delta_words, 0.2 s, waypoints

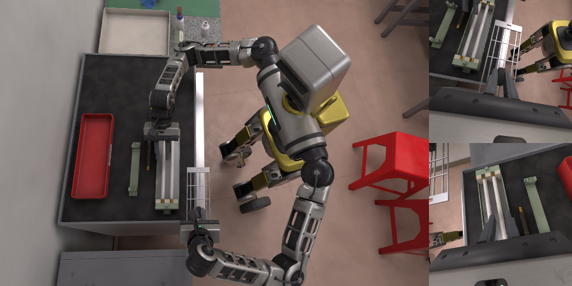R -89 988 307, 1 77 -64, -100 -1 -2, 21. L 39 939 110, -1 77 64, 100 -1 2, 13. Base. Camera 1058, 9 94 34, 100 -9 0

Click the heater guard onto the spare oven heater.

R left 14 up 11 away 40 tipaway 1 tipleft 2 L left 25 down 4 away 38 tipaway 0 close 13 B500500500
